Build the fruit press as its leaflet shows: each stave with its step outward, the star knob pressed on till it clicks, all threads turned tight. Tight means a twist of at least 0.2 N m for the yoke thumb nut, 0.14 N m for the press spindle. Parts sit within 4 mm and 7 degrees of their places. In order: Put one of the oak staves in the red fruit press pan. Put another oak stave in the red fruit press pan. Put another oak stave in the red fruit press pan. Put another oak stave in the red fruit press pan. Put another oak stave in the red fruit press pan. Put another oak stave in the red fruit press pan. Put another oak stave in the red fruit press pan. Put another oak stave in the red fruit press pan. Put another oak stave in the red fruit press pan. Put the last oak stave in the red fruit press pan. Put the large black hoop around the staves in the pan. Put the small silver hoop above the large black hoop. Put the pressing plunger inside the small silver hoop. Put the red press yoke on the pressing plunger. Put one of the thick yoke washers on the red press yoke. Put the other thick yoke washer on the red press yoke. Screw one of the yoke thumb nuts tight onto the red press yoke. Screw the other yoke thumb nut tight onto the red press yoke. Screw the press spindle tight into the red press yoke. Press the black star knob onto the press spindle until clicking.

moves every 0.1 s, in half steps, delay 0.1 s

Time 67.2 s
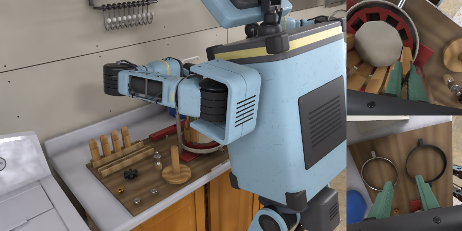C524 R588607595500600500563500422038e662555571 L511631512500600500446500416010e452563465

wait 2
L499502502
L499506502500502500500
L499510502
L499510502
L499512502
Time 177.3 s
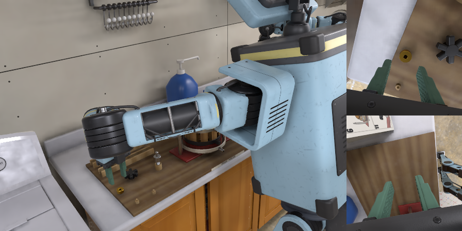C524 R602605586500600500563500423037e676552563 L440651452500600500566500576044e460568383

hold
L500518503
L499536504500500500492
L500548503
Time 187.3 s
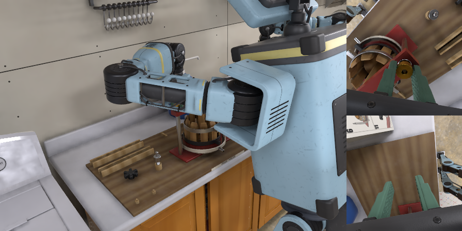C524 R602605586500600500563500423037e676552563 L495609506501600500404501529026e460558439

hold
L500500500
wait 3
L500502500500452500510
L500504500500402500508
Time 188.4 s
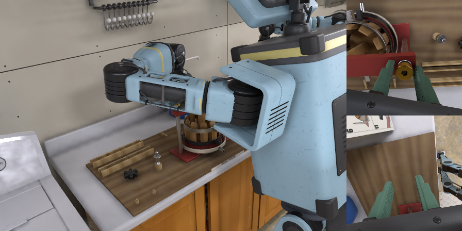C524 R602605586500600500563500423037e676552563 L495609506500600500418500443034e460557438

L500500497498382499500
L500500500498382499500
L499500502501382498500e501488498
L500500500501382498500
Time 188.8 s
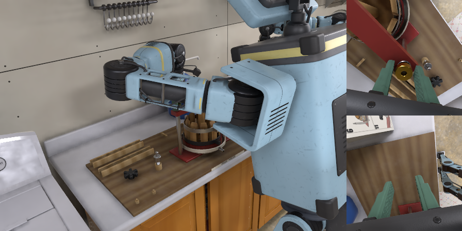C524 R602605586500600500563500423037e676552563 L495609506500600500491500400034e460555438

L500500500501382498500
L500500500500382500500e503488500
L500500500498382499500
L500500500500382497500
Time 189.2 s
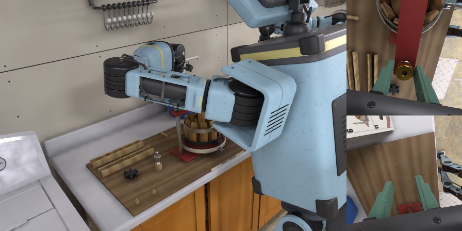C524 R602605586500600500563500423037e676552563 L495609506500600500563500423034e460553438

L500502500500382500500e501488498
L500500500500382500500
L500498500500382500500
L498500499501382498500e502486497
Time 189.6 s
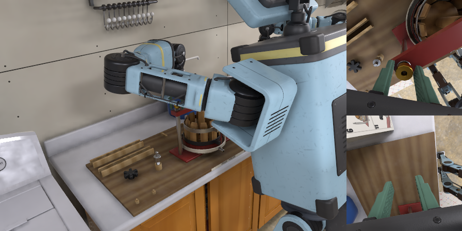C524 R602605586500600500563500423037e676552563 L495609506500600500600500499034e461551438

L500500500501382498500
L500500500498382499500
L500500500498382499500e504484501
L500500500500382500500
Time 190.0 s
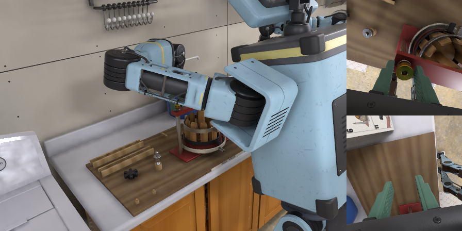C524 R602605586500600500563500423037e676552563 L495609506500600499555500583034e462547438

L500500500500382500500
L500500500500382500500e504484501
L500500500501382498500
L500500500501392498500
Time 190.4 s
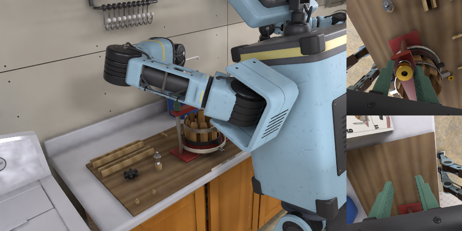C524 R602605586500600500563500423037e676552563 L495609506500600500481500598034e462545438

L500498500500432500500
L500500500498474499500
hold
hold
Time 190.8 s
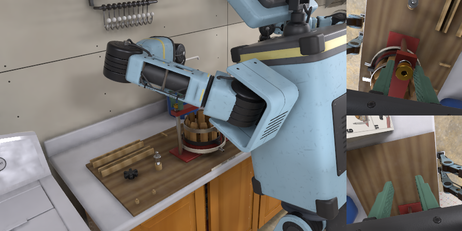C524 R602605586500600500563500423037e676553563 L495609506500600500434500575034e463543438

L500500500500550500490e500500500
L500500500502598501500
L500500500502616501500
L500500500499618502500
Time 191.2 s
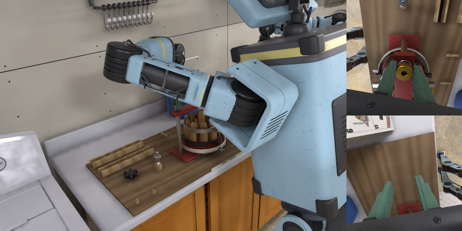C524 R602605586500600500563500423037e676553563 L495609506500600500475500597026e462545438

L500500500499618502500
L500500500502618501497e497510498
L500500500502618501500
L500500500500618500500
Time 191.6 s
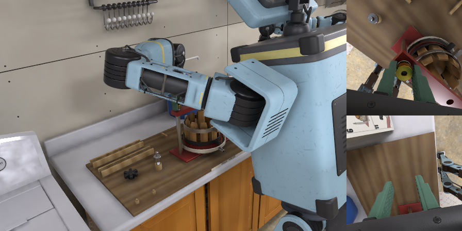C524 R602605586500600500563500423037e676553563 L495609506500600500549500587026e461547438

L500500500500618500500
L500500500502618501500e497510498
L500500500502618501500
L500500500499618502500
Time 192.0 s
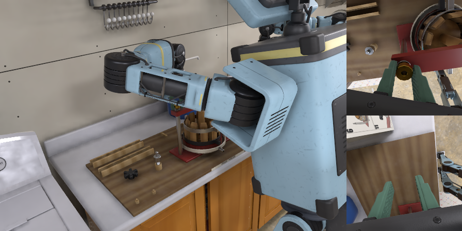C524 R602605586500600500563500423037e676552563 L495609506500600500598500517026e461550438

L500500500499618502500
L500500500500618500500e498508499
L500500500500618500500
L500500500502618501500
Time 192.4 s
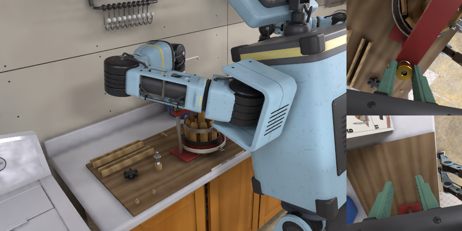C524 R602605586500600500563500423037e676552563 L495609506500600500576500435026e460553438

L500500500502618501500
L500500500500618500500e499506502
L500502500499618502500
L500502500500618503500
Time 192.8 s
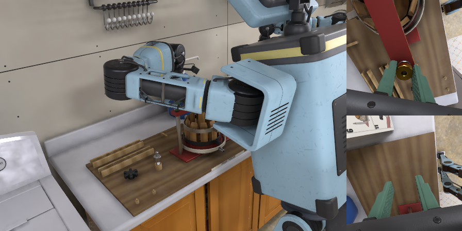C524 R602605586500600500563500423037e676552563 L495609506501600500488500401026e460555438

L500502500502620501500
L500502500500614500500e498506499
L500500500500586500500
L500500500500556500500
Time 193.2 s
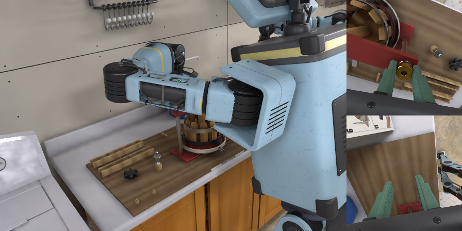C524 R602605586500600500563500423037e676552563 L495609506500600500418500443026e460557438

L500500500500542500500
L500500500500538500500
L500500500500538500500
L500500500500544500500
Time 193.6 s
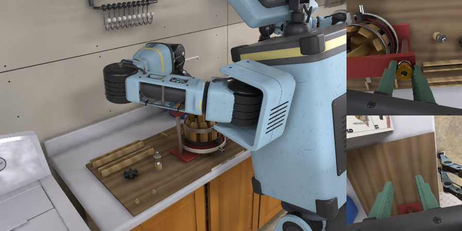C524 R602605586500600500563500423037e676552563 L495609506501600500404501472026e459558438

L500500500502572501500
L500500500502592501500e500502500
L500500500499566502500
hold
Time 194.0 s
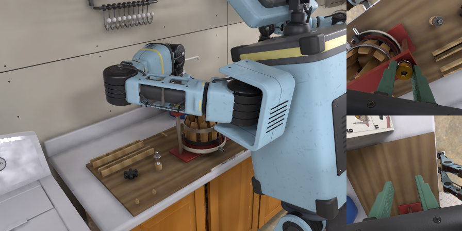C524 R602605586500600500563500423037e676552563 L495609506501600500402501518026e459559438

L500500500500504500500
hold
hold
L500500500500450500508
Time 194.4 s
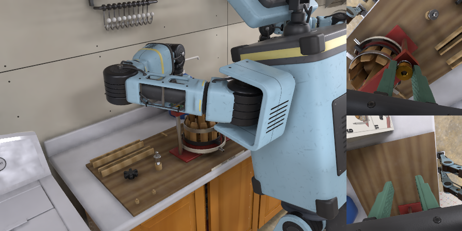C524 R602605586500600500563500423037e676552563 L495609506501600500404501529026e459559438

L500500500500402500500
L500500500500384500500e501490498
L500500500500382500500
L500500500501382498500
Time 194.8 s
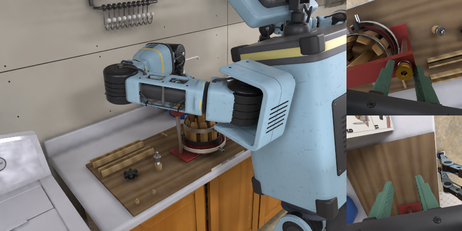C524 R602605586500600500563500423037e676552563 L495610506500600500404500473034e460558438

L500502500501382498500e501490498
L500500500500382497500
L500498500500382497500
L500500500500382500500e502488501
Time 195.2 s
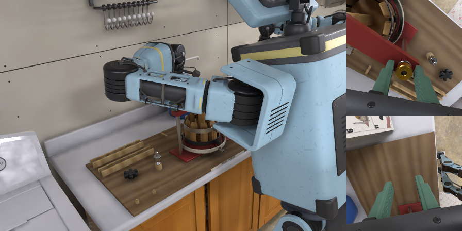C524 R602605586500600500563500423037e676552563 L495610506500600500460500409034e460556438

L500500500500382500500
L502500501501382498500
L500500500501382498500e501488498
L498500499498382499500
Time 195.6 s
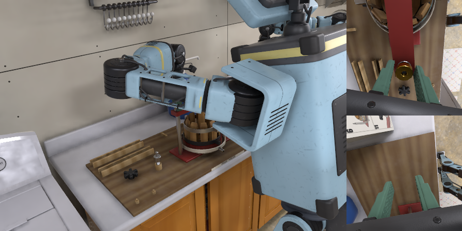C524 R602605586500600500563500423037e676553563 L495610506500600500555500416034e460553438

L500500500498382499500
L500500500500382500500e503486500
L500500500500382500500
L500498500501382498500
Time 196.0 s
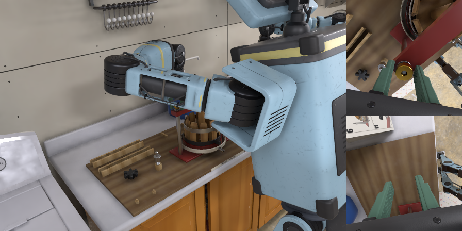C524 R602605586500600500563500423037e676553563 L495610506500600500599500489034e461551438

L500500500501382498500e504486498
L500500500500382500500
L500500500498382499500
L500502500500382497500
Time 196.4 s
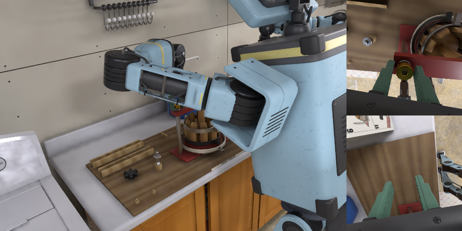C524 R602605586500600500563500423037e676552563 L495609506500600500579500561034e461548438

L499498502500382500500e504482501
L500498500500382500500
L501500498500382500500
L500500500500382500500e504484498
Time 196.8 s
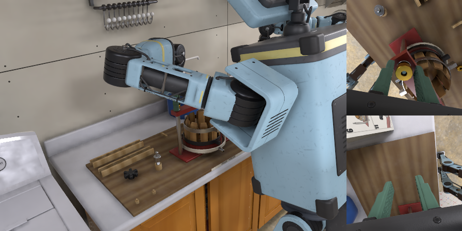C524 R602605586500600500563500423037e676552563 L495610506500600500492500600034e462545438

L500500500500390497500
L500500500501430498500
hold
hold
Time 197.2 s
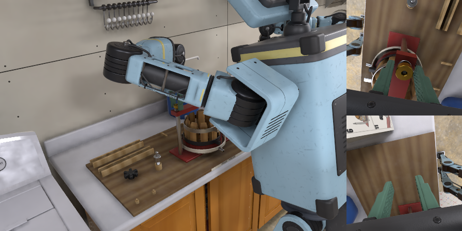C524 R602605586500600500563500423037e676552563 L495610506500600500434500575034e463543437

hold
L500500500499550502489
L500500500499598502500
L500500500500616500500e497512500
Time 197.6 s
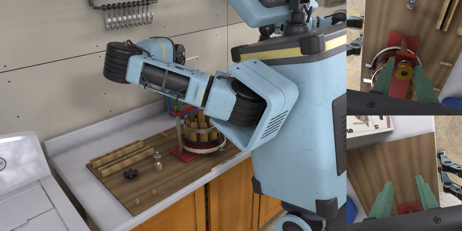C524 R602605586500600500563500423037e676552563 L495610506500600500445500584033e462544438

L500500500500618500500
L500500500499618502500
L500500500500618500500
L500500500500618500500e496510499
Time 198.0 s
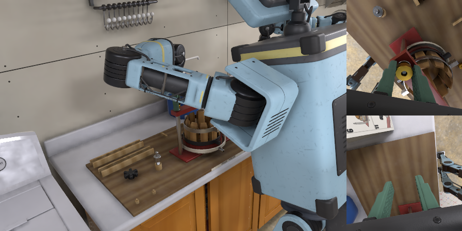C524 R602605586500600500563500423037e676552563 L495610506500600500529500596027e462547438

L500500500502618501500
L500500500502618501500
L500500500502618501500
L500500500500618500500e500508500
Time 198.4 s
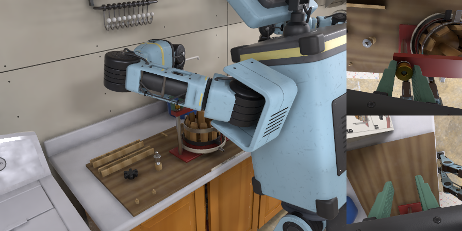C524 R602605586500600500563500423037e676553563 L495610506500600500592500539027e461550438

L500500500499614502500
L500500500500586503500
L500500500500556500500
L500500500500542500500
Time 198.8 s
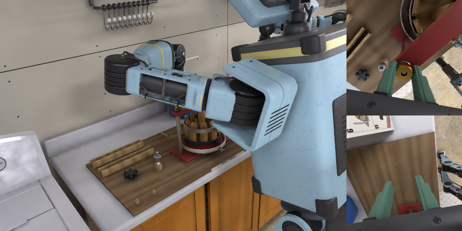C524 R602605586500600500563500423037e676552563 L495610506500600500591500458027e460552438

L500500500500540500500
L500500500500538500500
L500500500500544500500
L500500500500572500500
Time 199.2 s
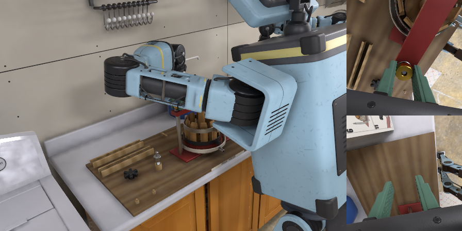C524 R602605586500600500563500423037e676552563 L495610506500600500574500433027e460554438

L500500500502600501500e498504499
L500500500502614501500
L500500500500618503500
L500500500500618503500
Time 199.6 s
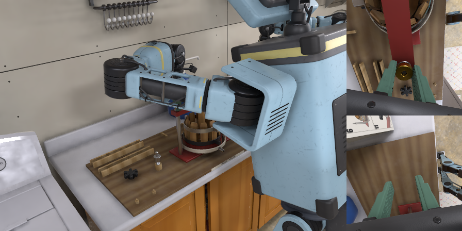C524 R602605586500600500563500423037e676552563 L495610506500600500509500400027e460556438

L500500500500618500500e498504499
L500500500500618500500
L500500500500618500500
L500500500502618501500
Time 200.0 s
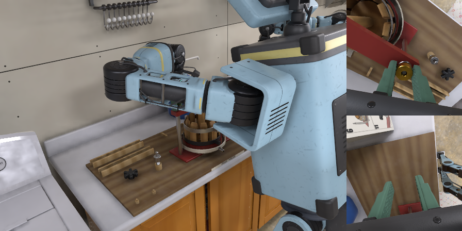C524 R602605586500600500563500423037e676552563 L495610506501600500438500422027e460557438

L500500500500614503500
L500500500499586502500e500500503
L500500500500556500500
L500500500500542500500
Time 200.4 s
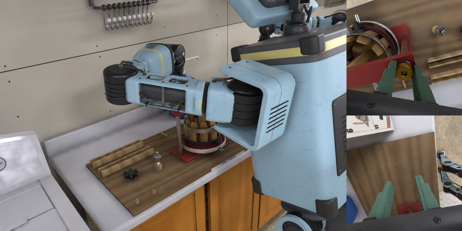C524 R602605586500600500563500423037e676552563 L495610506500600500400500493027e459558438

L500500500500538500500
L500500500500538500500
L500500500500536500500
L500500500500524500500
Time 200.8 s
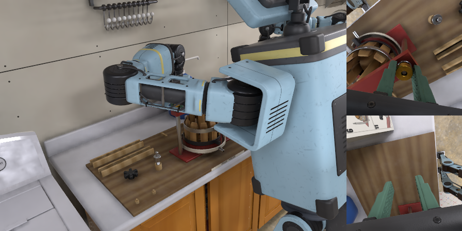C524 R602605586500600500563500423037e676552563 L495610506501600500403501523027e459559438

hold
hold
L500500500500450500510
L500500500500402500507e501490498
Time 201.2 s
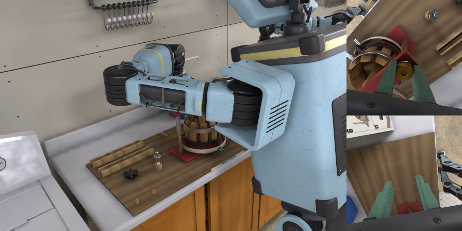C524 R602605586500600500563500423037e676552563 L495610506501600500404501530027e459559438

L500500500500384500500
L500500500500382500500
L502502501500382497500e500490500
L502500501501382498500
